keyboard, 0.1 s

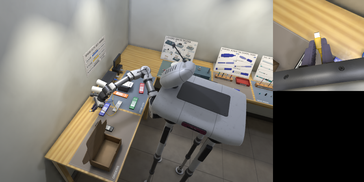R -299 1123 904, -55 81 -22, -39 -1 92, 14. Base. Camera 1276, 4 70 71, 100 -6 0

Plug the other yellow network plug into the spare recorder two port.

> d14 r6 w23 e5 x14
